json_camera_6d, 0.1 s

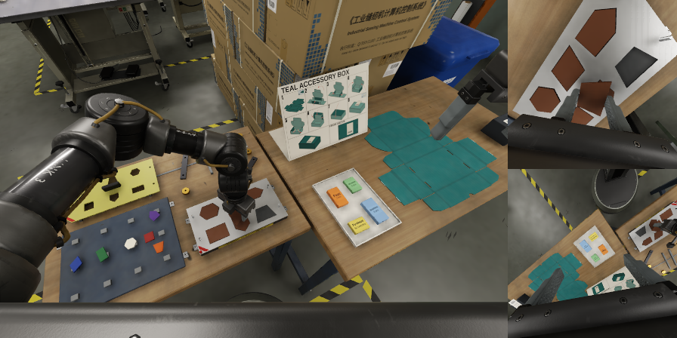R 362 -62 362, 0 58 81, -100 0 0, 110. L -53 145 743, -1 58 81, 79 50 -35, 47. Base. Head 0 54. Camera 743, 0 -58 -81
{"right": {"position": [0.362, -0.062, 0.362], "rotation": [0.000, 0.813, -0.582, -1.000, 0.001, 0.001], "gripper": 0.110}, "left": {"position": [-0.053, 0.145, 0.743], "rotation": [0.610, -0.642, 0.464, 0.792, 0.499, -0.351], "gripper": 0.047}, "base": [0.000, 0.000, 0.000], "head": [-0.001, 0.949]}

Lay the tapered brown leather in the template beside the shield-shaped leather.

{"right": {"position": [0.362, -0.062, 0.362], "rotation": [0.001, 0.814, -0.581, -1.000, 0.001, 0.000], "gripper": 0.110}, "left": {"position": [0.004, 0.140, 0.752], "rotation": [0.812, -0.474, 0.340, 0.583, 0.661, -0.472], "gripper": 0.043}, "base": [0.000, 0.000, 0.000], "head": [-0.002, 0.949]}
